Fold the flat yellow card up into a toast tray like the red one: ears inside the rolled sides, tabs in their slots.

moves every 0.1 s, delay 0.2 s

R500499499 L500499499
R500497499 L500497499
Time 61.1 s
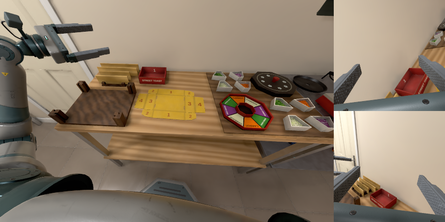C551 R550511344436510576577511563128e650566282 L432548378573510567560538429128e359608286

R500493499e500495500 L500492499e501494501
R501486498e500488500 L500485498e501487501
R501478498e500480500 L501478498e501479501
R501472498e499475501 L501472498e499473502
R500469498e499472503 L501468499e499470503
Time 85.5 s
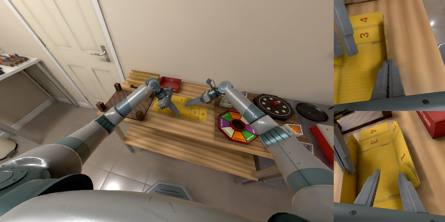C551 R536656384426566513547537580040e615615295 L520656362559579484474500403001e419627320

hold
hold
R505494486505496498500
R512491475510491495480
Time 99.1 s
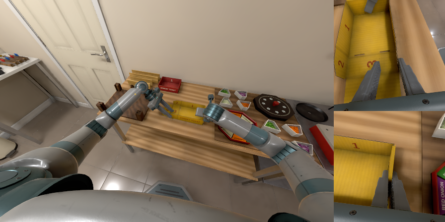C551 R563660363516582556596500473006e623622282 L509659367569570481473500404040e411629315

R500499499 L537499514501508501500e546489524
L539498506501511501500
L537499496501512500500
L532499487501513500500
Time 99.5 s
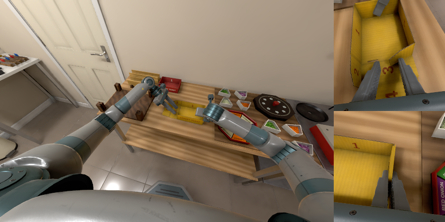C551 R563659363516582556596500473006e623622282 L520659373566571475465500406040e424625323

L524499480500512500500
L517499476500511500500
L509499477
L504499480
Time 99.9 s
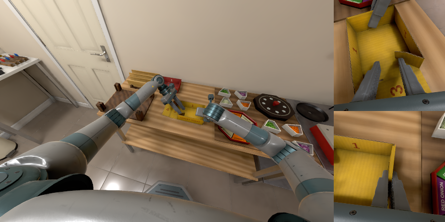C551 R563659363516582556596500473006e623622282 L529659368562571466452500413040e433623326

L500499486
L499499495
L496499511500497500500
L490499524500493500480
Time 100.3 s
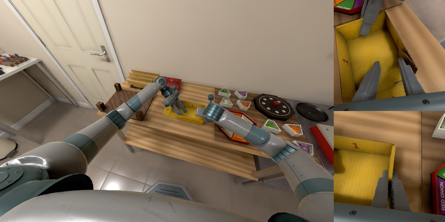C551 R563659363516582556596500473006e623622282 L530659363561571464449500414040e433624325

L471499528500487500500
L452499524500482500469e459507487
L440496525500482500500e453506485
L441492531500486499500
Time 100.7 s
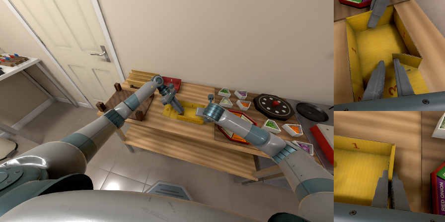C551 R563659363516582556596500473006e623622282 L522659371565571472460500408000e426624324

L459492545500492499500
L480496554500496500500
L505500554
L521503545
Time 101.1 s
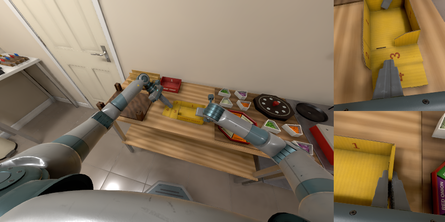C551 R563659363516582556596500473006e624622282 L507657385569570480472500404000e419621325

L527504525
L525503503
L518502477
L512501457501498500500e482530477
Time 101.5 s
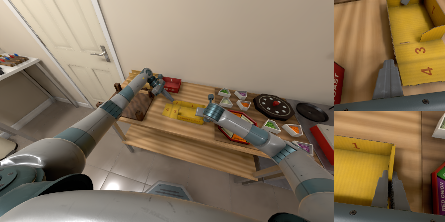C551 R563660363516582556596500473006e623622282 L514658396568570480473499404000e431614332

L513500450501494500500e476537470
L519499452500490500500
L528499462500487499500
L532499473500486499500
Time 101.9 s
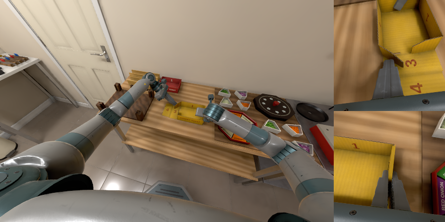C551 R563659363516582556596500473006e623622282 L519659382569571485478500402000e424624323

L533499489500486499500
L530498503499487499500
L523498513499491500500
L516499515
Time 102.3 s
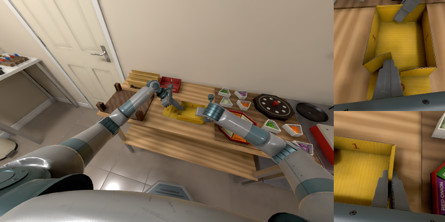C551 R563659363516582556596500473006e623622282 L530659376571571497495500400000e425630318

L508499511
hold
hold
hold
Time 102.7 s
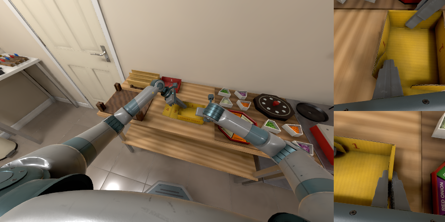C551 R563659363516582556596500472006e623622282 L534659380570571499498499400000e430629320

hold
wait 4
L489499489
L477499481501499500500
L458499488501498500500e465509483
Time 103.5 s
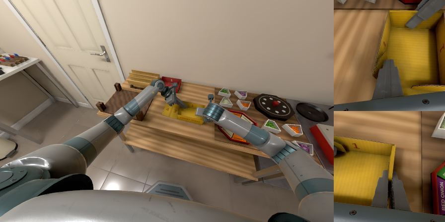C551 R563659363516582556596500472006e623622282 L533659380570571499499500400000e429629320

L445498503500496499520
L437495517500492499500
L435492523499487500524
R500499500501500504500 L436491525500483500500
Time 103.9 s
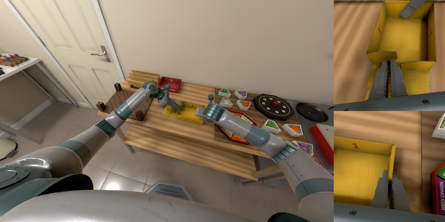C551 R563659363516582556596500473006e623622282 L517658379571571503503500400020e416631315

R501498499503500508500 L439493524500480500506
R502497498504500512500 L448499520500479500500e470504480
R502497498504500512500 L460502515500479500500
R502497499502500509500 L478505507500480501500
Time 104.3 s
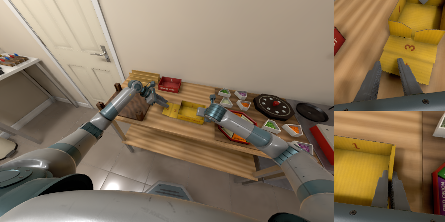C551 R563659363510581557596508473006e626622279 L497656387569571518525500403036e402630309

L495504502499479502500
R500499499 L511501496497479502500
L521496493495479501500
R499500499500500497500 L524484490494479499500
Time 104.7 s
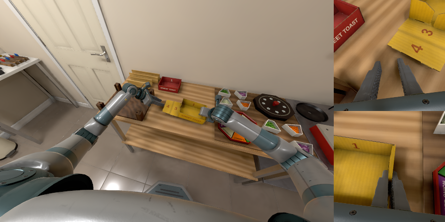C551 R564659363504581559595515473006e629622275 L492658389561572532547499412036e400634304

R499500499499500493500 L523475488493479498500
R494499501498499491500 L528472484492479496500
R494499500497499490500 L530476483491478496500
R497499500498500492500 L530482483491478496500
